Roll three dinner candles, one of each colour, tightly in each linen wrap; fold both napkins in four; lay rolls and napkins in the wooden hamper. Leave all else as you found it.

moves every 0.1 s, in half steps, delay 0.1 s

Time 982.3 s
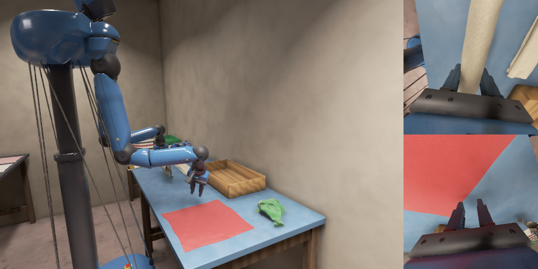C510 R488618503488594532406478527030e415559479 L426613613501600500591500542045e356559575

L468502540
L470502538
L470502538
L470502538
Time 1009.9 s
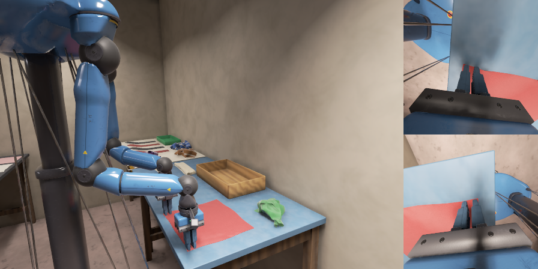C510 R484636430500600500410500456011e407558421 L454636491500600499589500545010e383559523

R507506504 L507504503500502500497
R507506503500500500497 L507504504
L505504503500500500500
hold
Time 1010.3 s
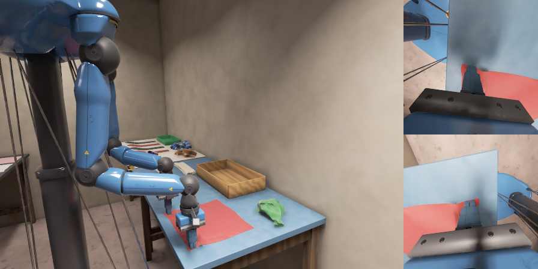C510 R485636430500600500410500456000e408558421 L455636491500600500590500544000e383560523

hold
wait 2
R502500500 L500500500
R502494500500500500509 L500494500500500500509
R502490500 L500490500
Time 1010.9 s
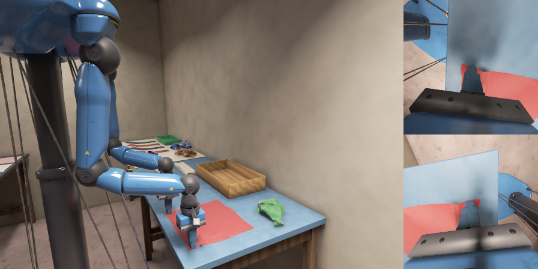C510 R485635430500600500410500456000e408558421 L455635491500600500590500544000e383560523

R498490499500500500519 L500488498500500500519
R495494497 L495492497
R495496497500500500516 L495498497500500500515
L496500499
